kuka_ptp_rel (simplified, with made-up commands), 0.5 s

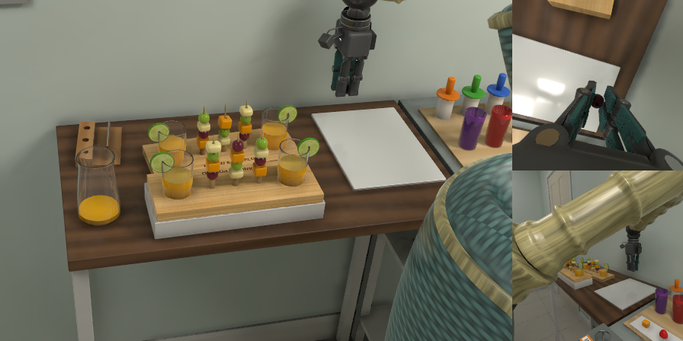R joints 136 46 38 102 -62 -71 -31, 741 -331 103, 0 0 -100, 92 -38 0, 17. Torso joints 539. Base. Camera -300 770 955, 62 -51 -59, -60 -80 7

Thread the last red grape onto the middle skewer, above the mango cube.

PTP_REL {A1 -0.85, A2 -9.32, A3 5.73, A4 -1.85, A5 5.07, A6 -1.11, A7 4.47}
GRIP(8.9)
SET_torso({t1 -1.0})
